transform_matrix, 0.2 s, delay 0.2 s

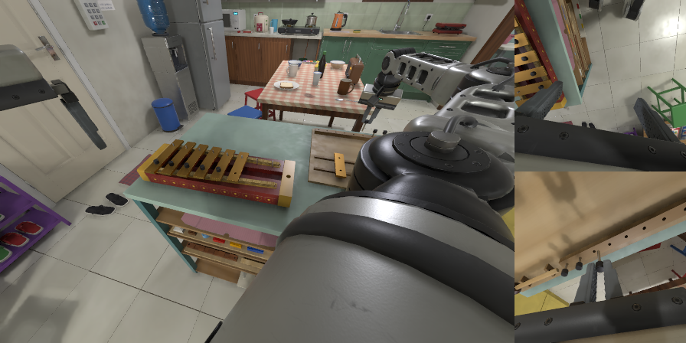R 154 -807 107, 5 -26 -96, 99 17 1, 12. L 428 -21 274, 0 0 -100, 0 100 0, 110. Base. Head -51 44. Camera 92 -63 429, 45 -55 -70, -77 -63 0
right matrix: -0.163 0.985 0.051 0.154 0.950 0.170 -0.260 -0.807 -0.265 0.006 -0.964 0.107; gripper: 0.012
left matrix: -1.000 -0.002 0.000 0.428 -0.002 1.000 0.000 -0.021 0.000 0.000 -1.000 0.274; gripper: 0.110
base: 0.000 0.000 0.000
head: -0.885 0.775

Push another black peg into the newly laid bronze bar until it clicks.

right matrix: -0.173 0.984 0.048 0.191 0.950 0.179 -0.255 -0.720 -0.259 0.001 -0.966 0.118; gripper: 0.000
left matrix: -1.000 -0.002 0.001 0.428 -0.002 1.000 0.000 -0.021 -0.001 0.000 -1.000 0.275
base: 0.000 0.000 0.001
